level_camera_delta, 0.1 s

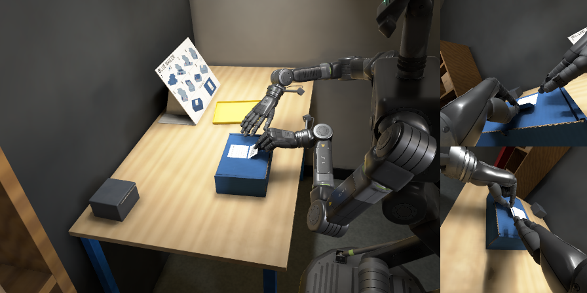R 106 779 1205, -12 98 -13, -67 -17 -73, 30, tips 56 103 74, 27 144 97, 4 153 102, -18 144 98, -40 122 86. L 70 748 1058, -76 64 14, 66 74 15, 0, tips 15 -43 123, 17 -51 125, 6 -45 63, -10 -43 56, -22 -42 51. Base. Camera 1649, -5 57 82, 100 9 0

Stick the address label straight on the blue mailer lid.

R500500500500500500500t500500500i500499500m500500500l500500500 L500501500500500500500t508473486i506531482m500500500r500500500l501501501 B500500500
